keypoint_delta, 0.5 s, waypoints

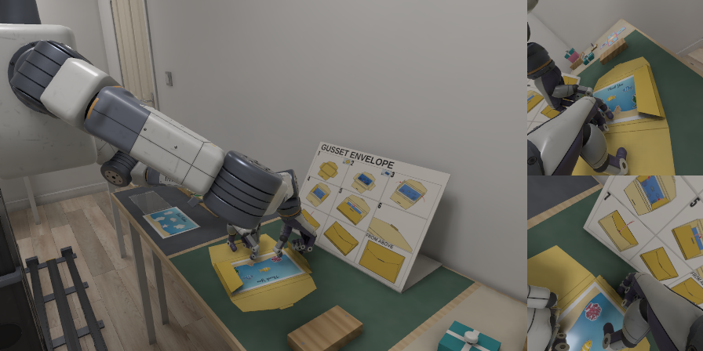R 59 527 825, -26 95 -19, 77 33 55, 38, tips 15 11 114, 15 84 114, 6 44 75, -9 40 66, -21 39 60. L -69 540 856, 4 100 -3, -74 5 67, 37, tips 15 -11 113, 15 -82 115, 6 -44 74, -10 -40 66, -21 -39 60. Base. Camera 547, -1 34 94, 100 2 0

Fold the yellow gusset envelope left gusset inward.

R501507500503502502496499497t500500500i500499500m500500499r500500500l500500500 L498511500492499506498502500t501501500i501500502m500500500r500500500l500500501
